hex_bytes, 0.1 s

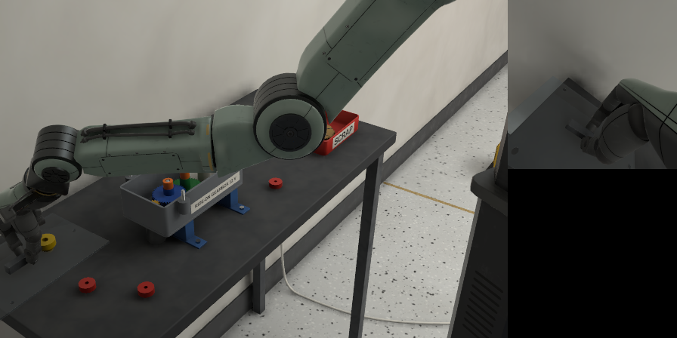R -400 704 863, 0 100 0, -82 0 58, 1, tips 20 40 148, 22 68 150, 8 52 83, -13 49 74. Camera 1528, 0 53 85, 100 0 0

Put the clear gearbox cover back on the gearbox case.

801801789800800800FFA8008008008008008008008017F08008077F3
